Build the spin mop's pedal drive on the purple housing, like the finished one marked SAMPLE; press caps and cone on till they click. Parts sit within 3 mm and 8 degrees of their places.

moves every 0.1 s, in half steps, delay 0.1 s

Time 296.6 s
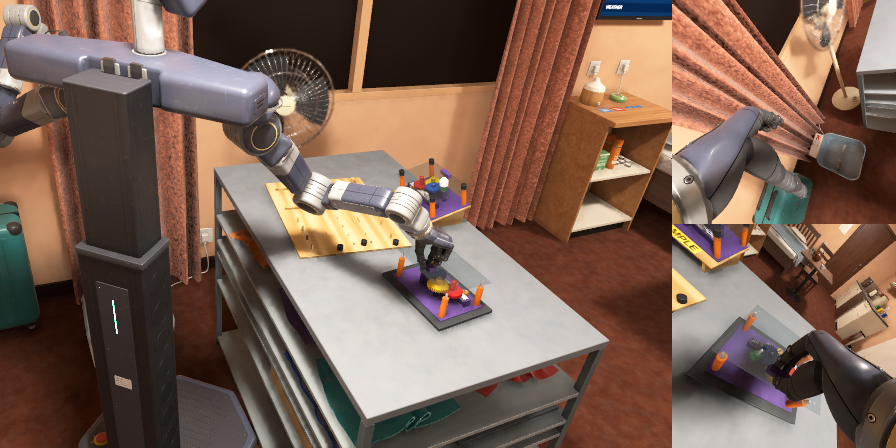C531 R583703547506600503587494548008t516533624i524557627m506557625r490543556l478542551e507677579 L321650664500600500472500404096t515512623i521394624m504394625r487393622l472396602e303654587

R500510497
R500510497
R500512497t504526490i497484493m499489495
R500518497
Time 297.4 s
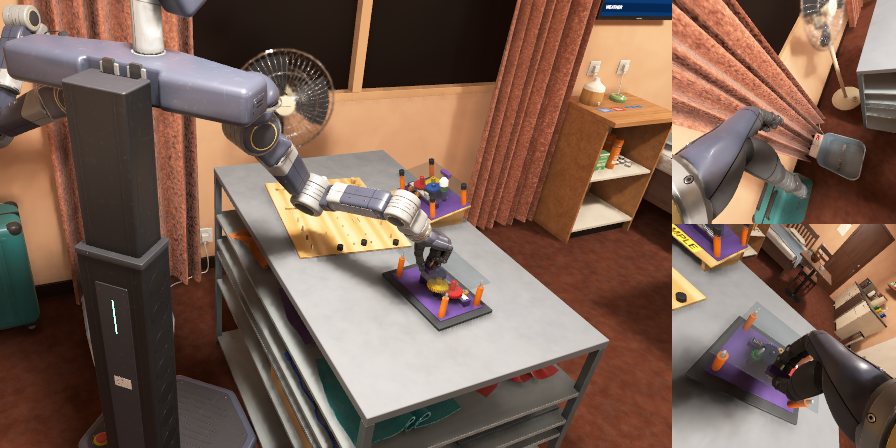C531 R584704547506600503587493548008t516532625i526555626m506556625r490543556l478542551e507678579 L321650664500600500472500404096t515512623i521394624m504394625r487393622l472396602e303654587

R498496497500500500500
hold
R499494498
R499482498500500500500
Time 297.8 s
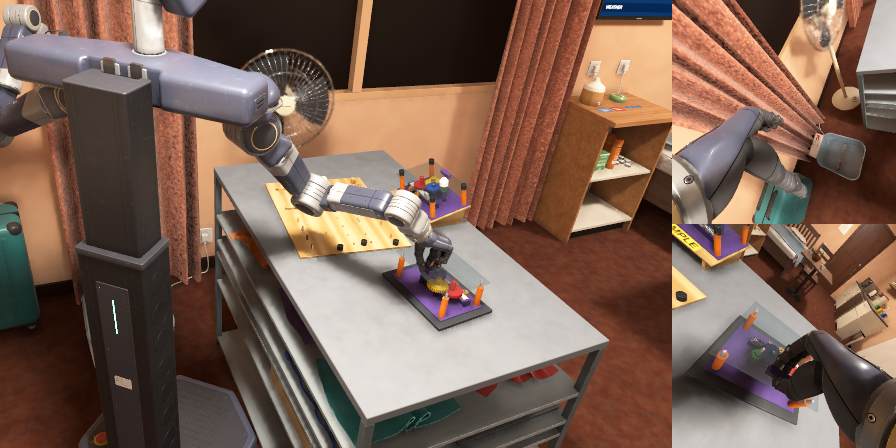C531 R583704547506600503587493548008t516532625i526555626m506556626r490543556l478542551e507677579 L321650664500600500472500404096t515512623i521394624m504394625r487393622l472396602e303654587

R499474498t503527489
R499480498
hold
R500498497
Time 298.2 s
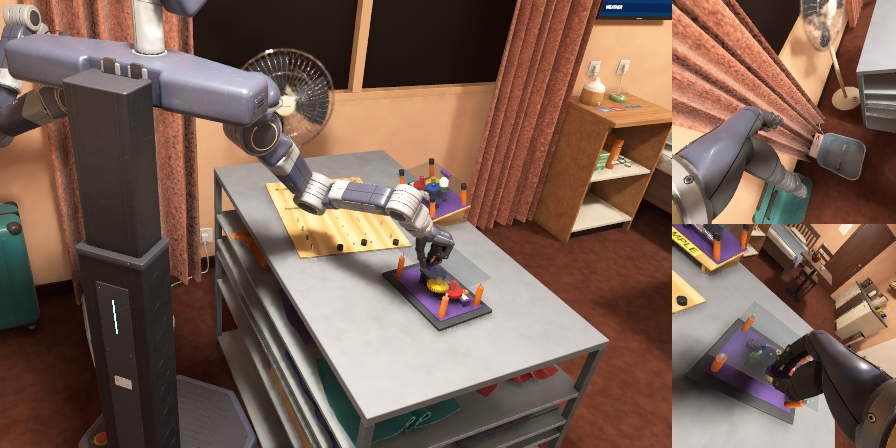C531 R583700547506600503587494548008t515532625i526555626m506556626r490543556l478542551e508676579 L321650664500600500472500404096t515512623i521394624m504394625r487393622l472396602e303654587

hold
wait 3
R499500498
R499504498
R500508497497502500500
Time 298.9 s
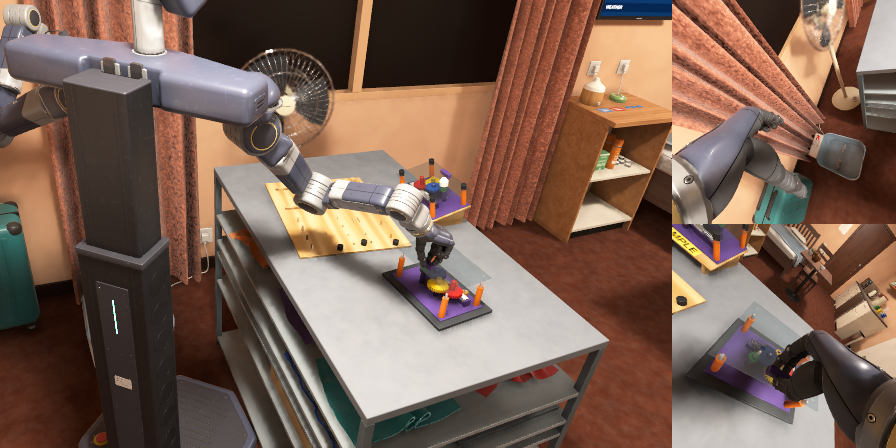C531 R583700547506600503587494548008t515532624i526555626m506556626r490543556l478542551e508677579 L321650664500600500472500404096t515512623i521394624m504394625r487393622l472396602e303654587

R500510497
R499510498497502500500
R499510498
R499508498500500500500
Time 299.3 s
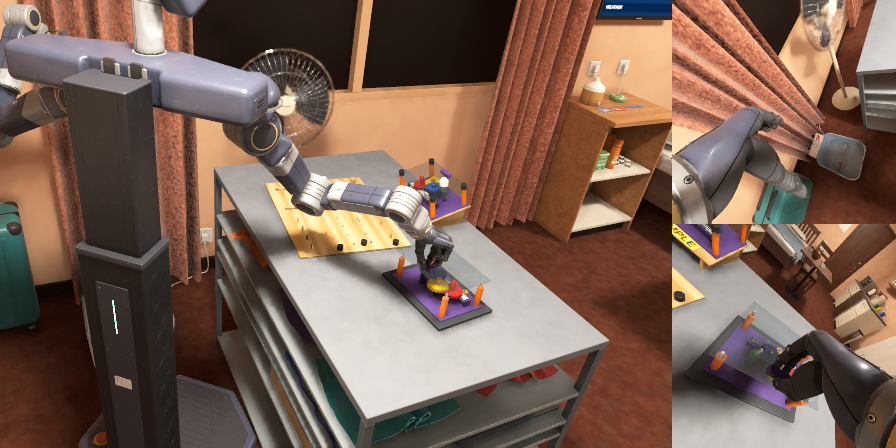C531 R583703547506600500588495547008t515533624i526555626m506556626r490543556l478542551e506678579 L321650664500600500472500404096t515512623i521394624m504394625r487393622l472396602e303654587

R499508498
R500508497
R500510497
R499510498
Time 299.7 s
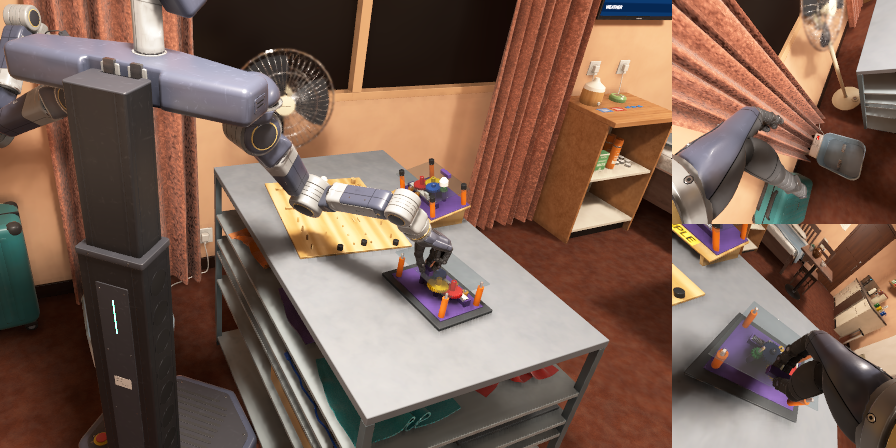C531 R584705547506600501588495547008t515533624i526555626m506556626r490543556l478542551e505678578 L321650664500600500472500404096t515512623i521394624m504394625r487393622l472396602e303654587

R499508498
R499508498
R499508498
hold
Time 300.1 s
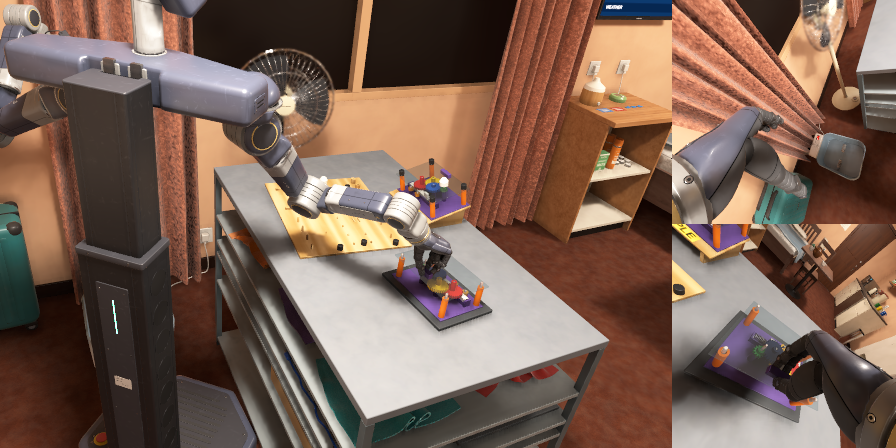C531 R583707547506600501588495547008t515533624i526555626m506556626r490543556l478542551e504679578 L321650664500600500472500404096t515512623i521394624m504394625r487393622l472396602e303654587

hold
R500500497t503521493i496488495m500491495
Rt501507498i498496498m500497498
Rt500499500i500501500m500501500
Rt500498500i500502500m499502500
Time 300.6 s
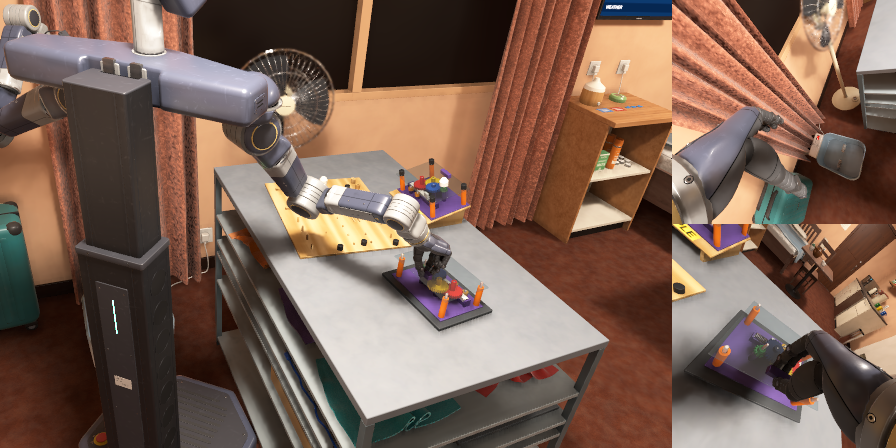C531 R583707547506600501588495547010t515532625i525557626m506557626r490543556l478542551e504679578 L321650664500600500472500404096t515512623i521394624m504394625r487393622l472396602e303654587

Rt500497500i500503500m499503500
Rt500496500i500504500m500504500
Rt500496500i499507500m500505500r500499504l501498503
Ri499505500m501503500l501497504
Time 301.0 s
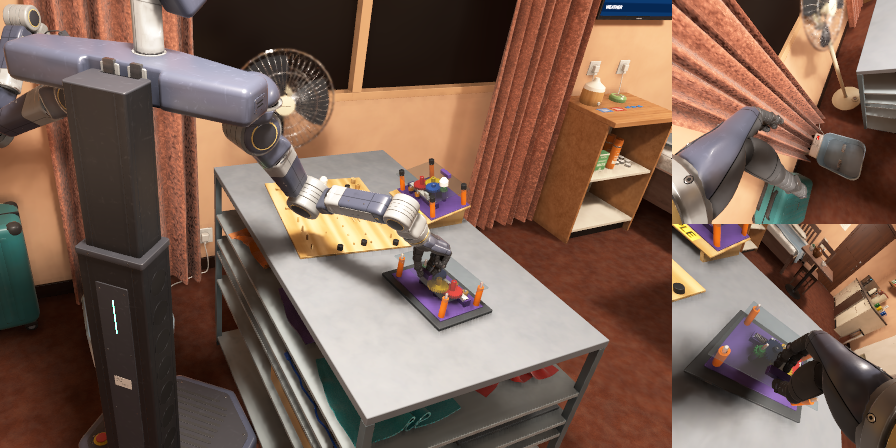C531 R583707547506600501588495547018t515528624i525561626m506562626r490542557l478542551e504679578 L321650664500600500472500404096t515512623i521394624m504394625r487393622l472396602e303654587

Rr500498507l500499504
Rt500501500i499500500l500499502
Rt500503500r500500503l500500502
Rr500500502
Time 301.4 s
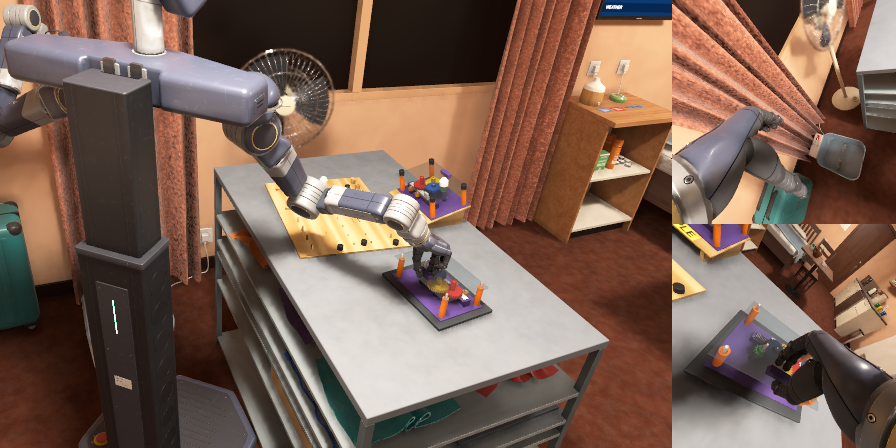C531 R583708547506600501588495547021t515527625i524564626m506563626r490540563l478540556e504679578 L321650664500600500472500404096t515512623i521394624m504394625r487393622l472396602e303654587

Rt500503500r500500502l501500502
Rt500503500r500500502
Ri500500499l500500502
R500496500t500499499i500503499m500504499l500500502
R499470508500502500500t500496499i500505499m500505499
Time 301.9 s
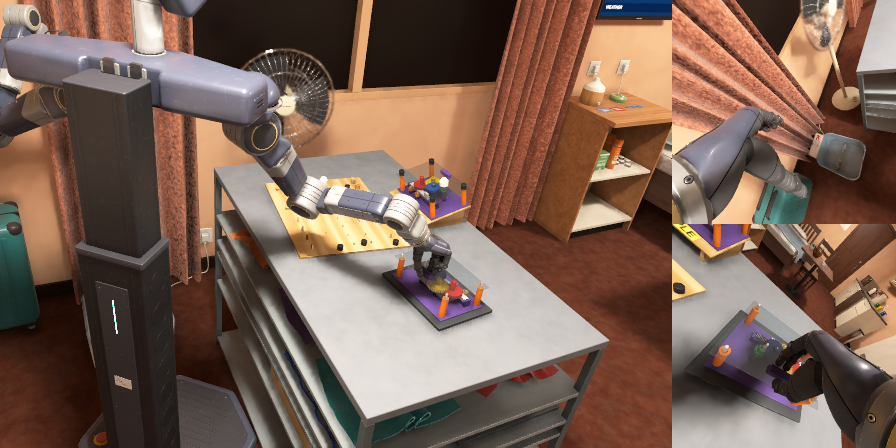C531 R583707547506600501588495547019t515530625i524563625m506563626r490541565l478540558e504679578 L321650664500600500472500404096t515512623i521394624m504394625r487393622l472396602e303654587

R497446522500506500500i500504500m500504500e505482524
R490462557501514502500t500497500e472490540
R484494589500524503500e431504548
R480512604500528503500e412510545
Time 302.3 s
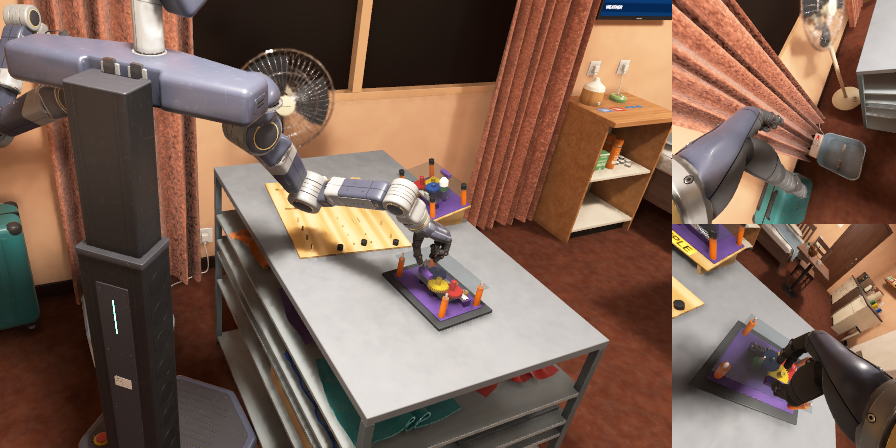C531 R582700556505600501591495540027t515526624i524568625m506568625r490541566l478539559e498678586 L321650663500600500472500404096t515512623i521394624m504394625r487393622l472396602e303654587

R479516607500528503500e414506538
R481520606501528504500e420498534
R483520605501528504500e430490529
R483518605502528503500e438484531
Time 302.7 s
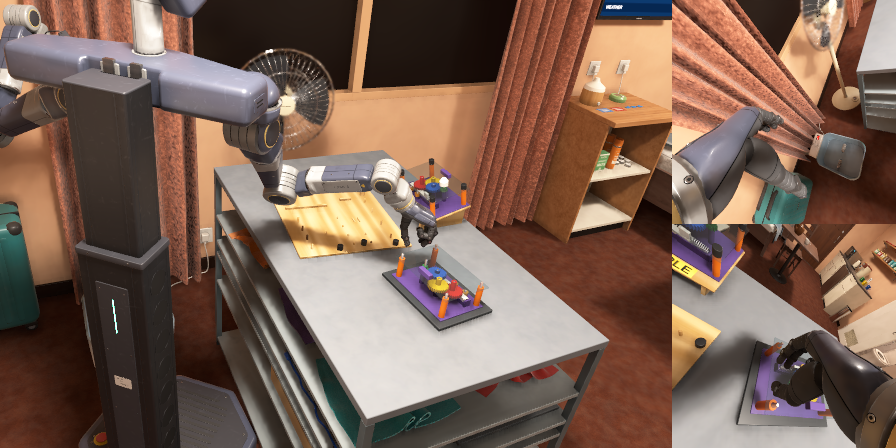C531 R577705582502600499598498517028t515525624i524568625m506568625r490541566l478539559e480678593 L321650664500600500472500404096t515512623i521394624m504394625r487393622l472396602e303654587

R481520603501528502500
R483522602501526502500
R484526593501524502500
R489534563501518502500
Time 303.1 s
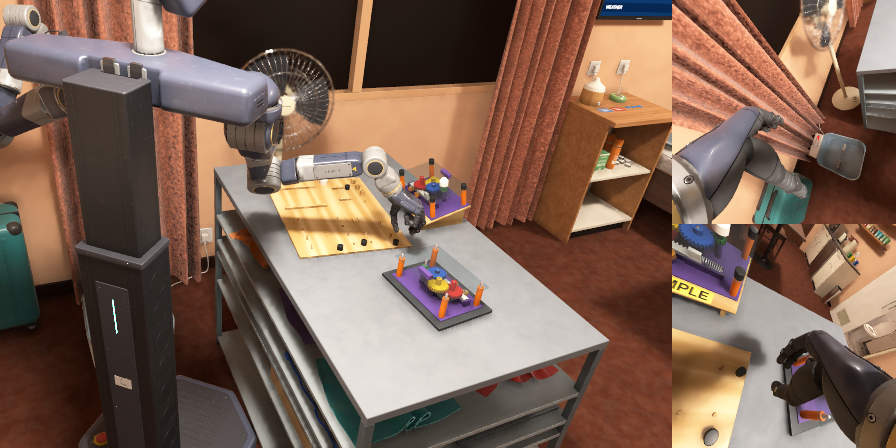C531 R573709602501600500600499500028t515525624i524568625m506568625r490541566l478539559e471674598 L321650664500600500472500404096t515512623i521394624m504394625r487393622l472396602e303654587

R495538531501510502500
R499526508
hold
hold
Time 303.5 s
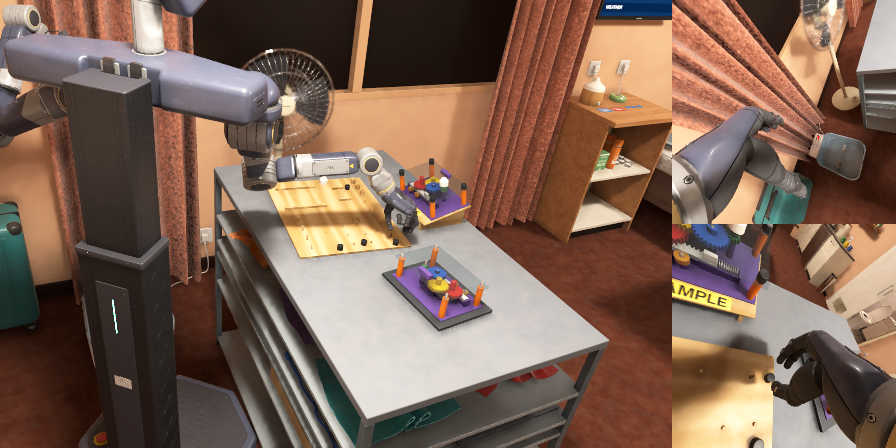C531 R572715609500600500600500493028t515525624i524568625m506568625r490541566l478539559e470674598 L321650664500600500472500404096t515512623i521394624m504394625r487393622l472396602e303654587

hold
hold
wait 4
R503500498
hold
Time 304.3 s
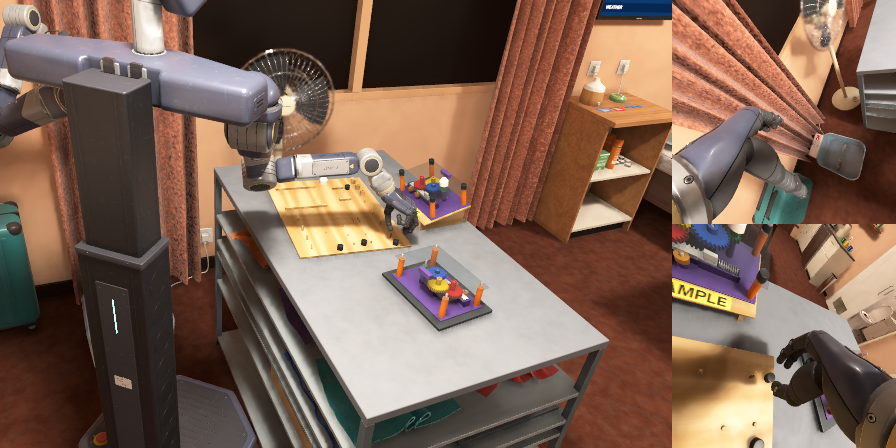C531 R572715609500600500600500493028t515525624i524568625m506568625r490541566l478539559e470674598 L321650664500600500472500404096t515512623i521394624m504394625r487393622l472396602e303654587

hold
R500500497
hold
R500504497
R500524497
R499544496
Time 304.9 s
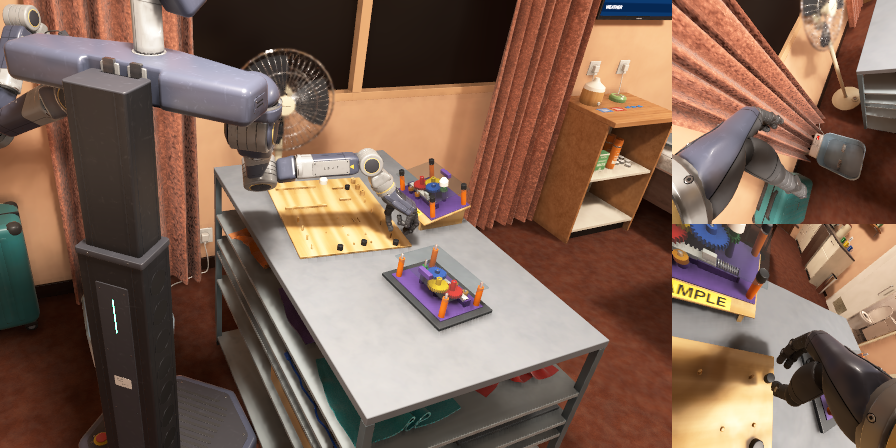C531 R572716609500600500600500494028t515525624i524568625m506568625r490541566l478539559e470675597 L321650664500600500472500404096t515512623i521394624m504394625r487393622l472396602e303654587

R501544494e498508491
R502532499
R502518499
hold
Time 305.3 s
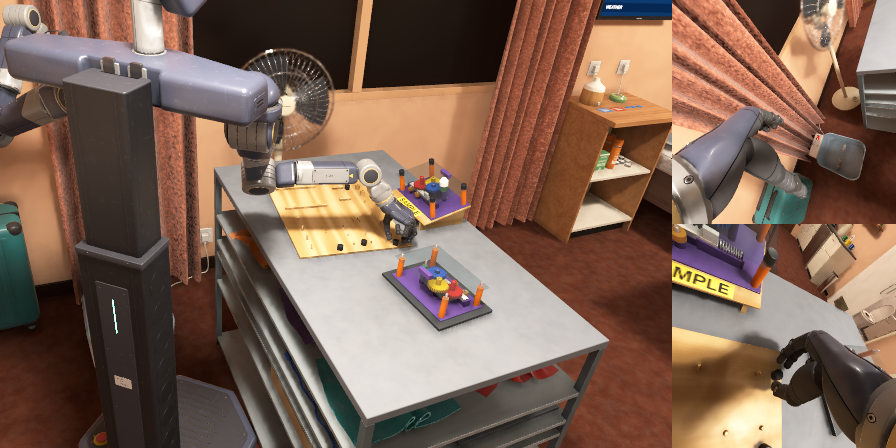C531 R572724609500600500600500494028t515525624i524568625m506568625r490541566l478539559e470676596 L321650664500600500472500404096t515512623i521394624m504394625r487393622l472396602e303654587

hold
hold
Rt500505500i500496500m500495500
hold
Ri500496500m500494500
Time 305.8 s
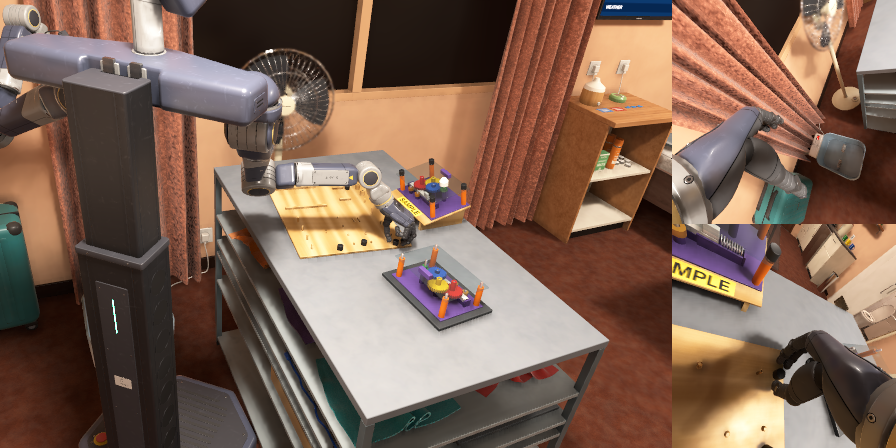C531 R572725609500600500600500493021t515529624i524565625m506564626r490541566l478539559e470677596 L321650664500600500472500404096t515512623i521394624m504394625r487393622l472396602e303654587

Rt500503500i500496500m500494500
Rt500503500i500496500m500494500
Rt500503500i500495500m500494499
Rt500498500i500495500m500499499
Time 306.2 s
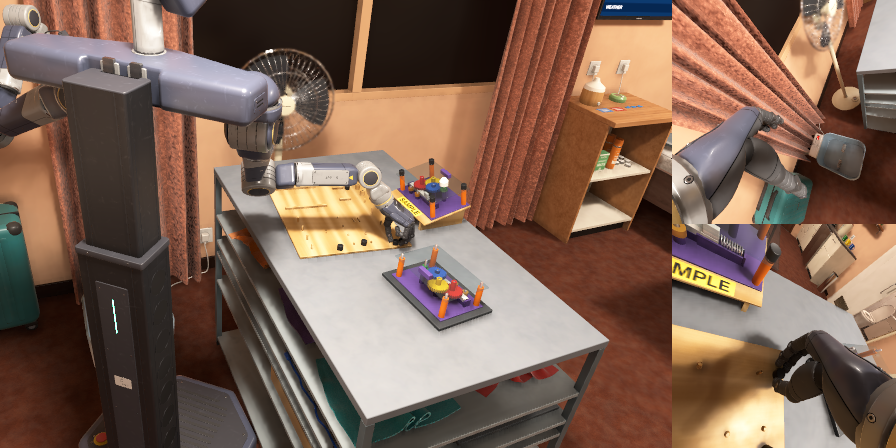C531 R572725609500600500600500493013t515531624i524560625m507559626r490541566l478539559e470677596 L321650664500600500472500404096t515512623i521394624m504394625r487393622l472396602e303654587

Ri500495500
Rt500499500i500495500
Ri500495500
Rt501510498i499497499m500497499l501500499
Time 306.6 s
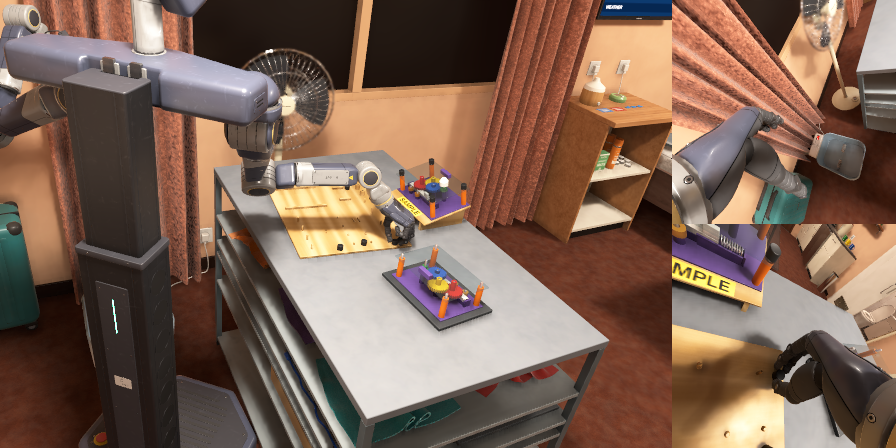C531 R572725609500600500600500493013t515528625i524555626m507558625r490541566l478539559e470677596 L321650664500600500472500404096t515512623i521394624m504394625r487393622l472396602e303654587

Rt501517495i498495497m499494497r500500497l501500497
Rt501513496i499496497m499495498
Rt502513496i498493497m499494498r500500497l501500497
Rt502514496i498492497m500493497r500500497
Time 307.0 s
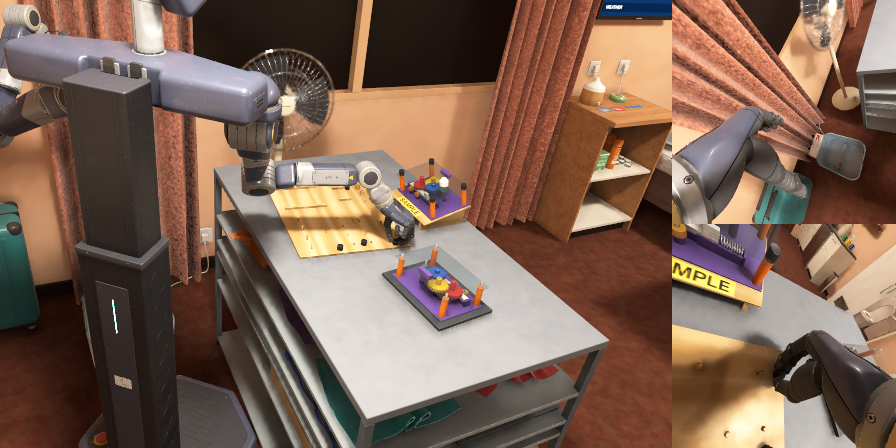C531 R572725609500600500600500493010t515532624i524556625m506558625r490540563l479540556e470677596 L321650664500600500472500404096t515512623i521394624m504394625r487393622l472396602e303654587

Rt502515496i498491497m500492497l500500498
Rt501515495r500500497l500500498
R502484493l500501498
R506456488r500501497l500501498
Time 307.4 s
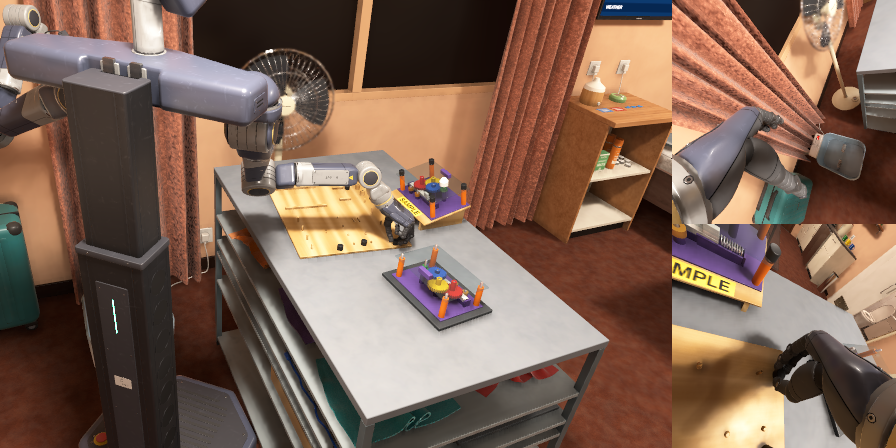C531 R573723608500600500600500493009t515532624i524556625m506557625r490540559l479540554e470676596 L321650664500600500472500404096t515512623i521394624m504394625r487393622l472396602e303654587

R519438471
R539438444r500501498l500501498
R553446424
R557452416
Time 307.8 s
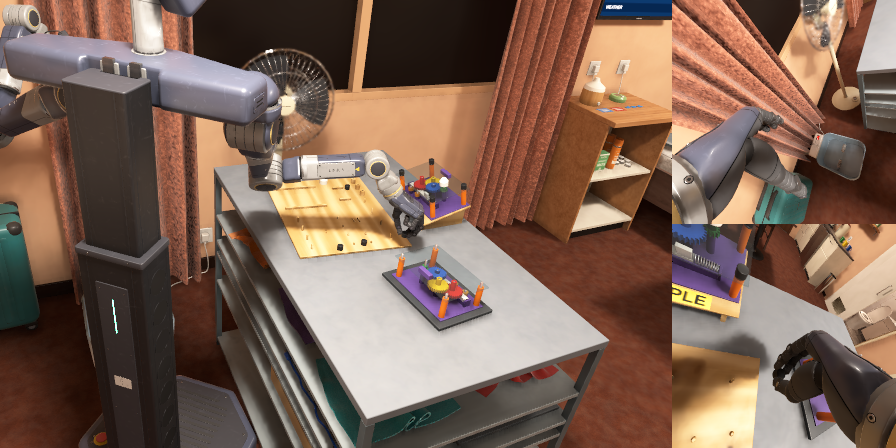C531 R580711598500600500600500493009t515532624i524556625m506557625r490541557l478541551e478673599 L321650664500600500472500404096t515512623i521394624m504394625r487393622l472396602e303654587

R559456415r500501499e572476507
R558460413e577474503
R559468412t501516495m500492496r500501499e580476491
R560478409t501519494i498490496m500491495e582478480
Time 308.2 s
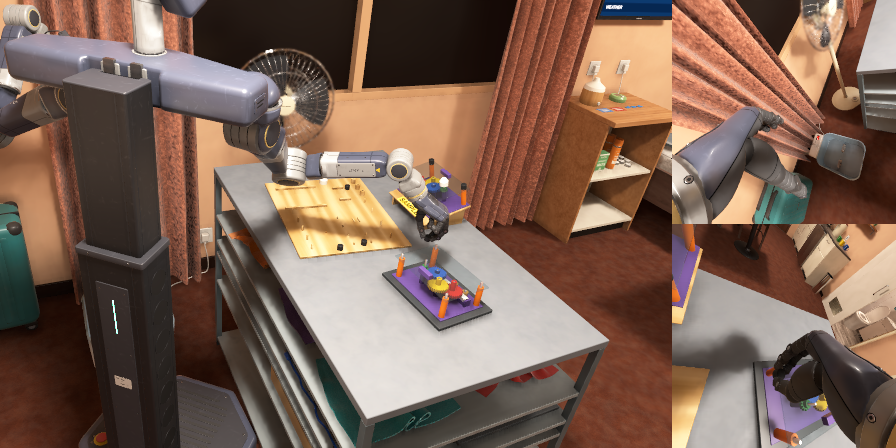C531 R592702579500600500600500494009t515532624i524556625m506557625r490542556l478541551e494668599 L321650664500600500472500404096t515512623i521394624m504394625r487393622l472396602e303654587

R561484408t500515495i498492497m500492496r499501499e581478472
R561486408t501518494i497491496e581478465
R561486408t501520493i497490496m499490496e579474459
R561486408t502523491i497488495m499489494
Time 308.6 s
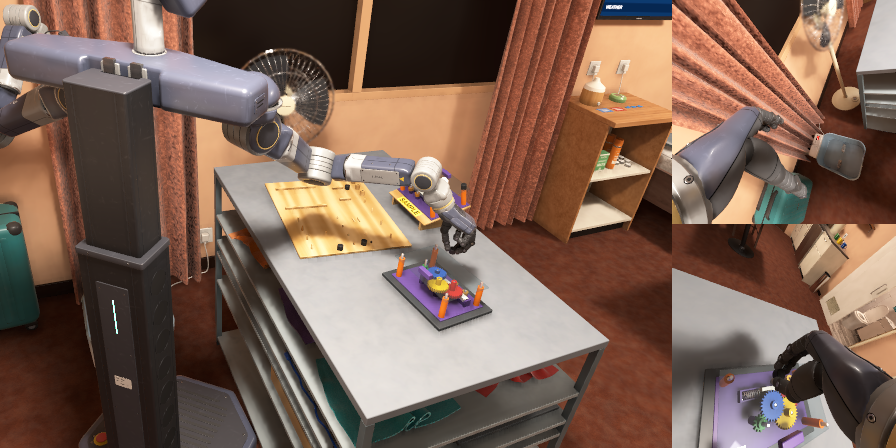C531 R606699560499600500600501494009t515532624i523556625m506557625r489543556l478541551e512662591 L321650664500600500472500404096t515512623i521394624m504394625r487393622l472396602e303654587

R559488412
R557496416
R545512432t502522492
R522534462
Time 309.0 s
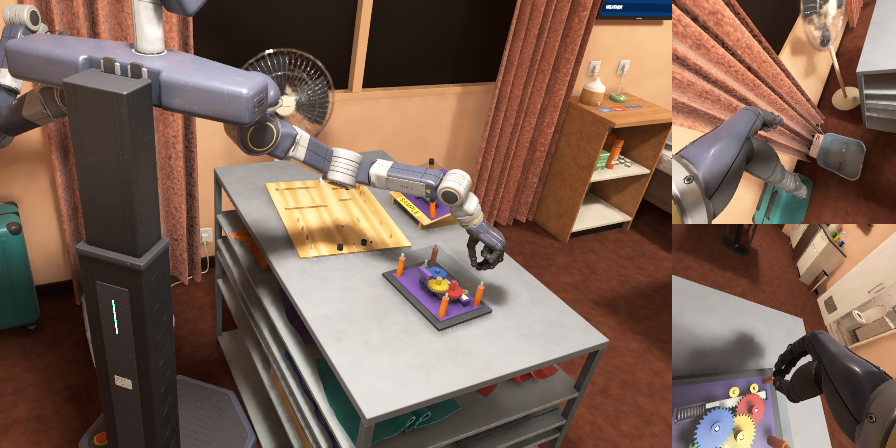C531 R618699542499600500600501494009t515533624i523556625m506557624r489543556l478541551e526658579 L321650663500600500472500404096t515512623i521394624m504394625r487393622l472396602e303654587

R508534487
hold
R497502500t500515495i499492497m500493497
hold
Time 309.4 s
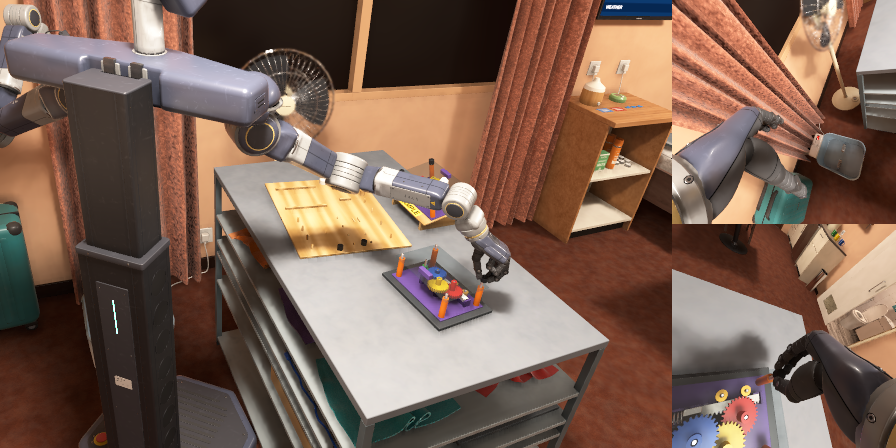C531 R619703541500600500600500494009t515532624i523556625m506557624r489543556l478541551e526659577 L321650664500600500472500404096t515512623i521394624m504394625r487393622l472396602e303654587

hold
hold
hold
hold
hold
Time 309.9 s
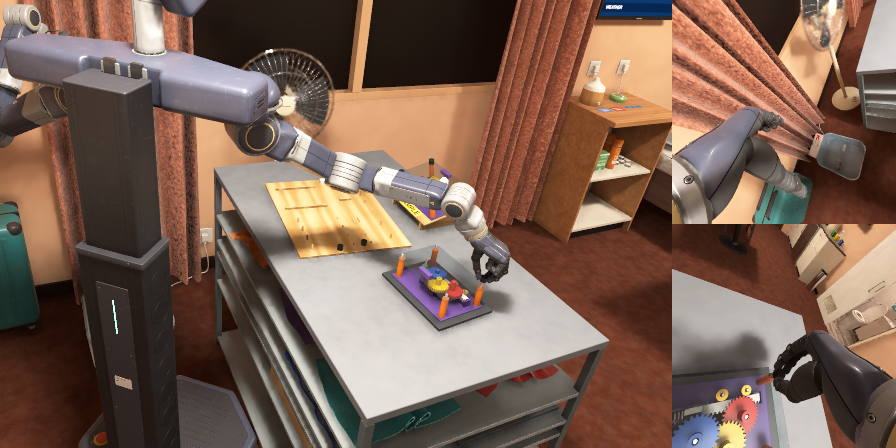C531 R619703541500600500600500493009t514532624i524555625m506558625r489543556l478541551e526659577 L321650664500600500472500404096t515512623i521394624m504394625r487393622l472396602e303654587

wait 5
R497500500
R497504500
R499508498
R499510498
R498510497
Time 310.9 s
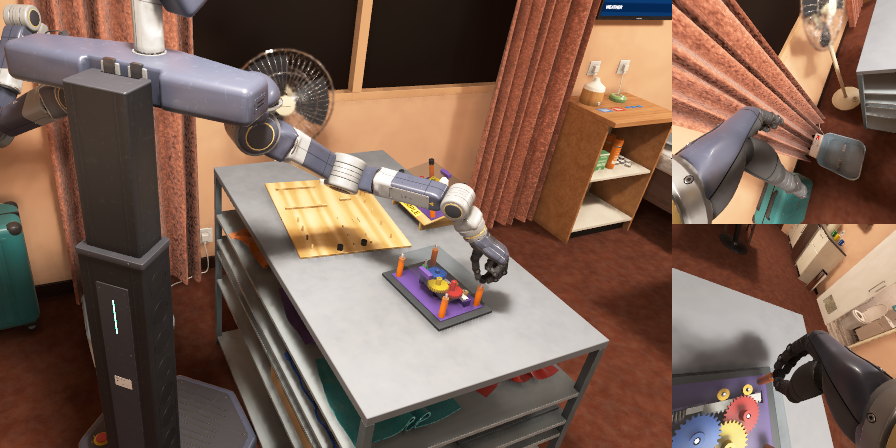C531 R619705541500600500600500493009t514532624i524555625m506558625r489543556l478541551e526660577 L321650664500600500472500404096t515512623i521394624m504394625r487393622l472396602e303654587

R499510498t502515495m499492496
R500512497
R499512498
R499510498
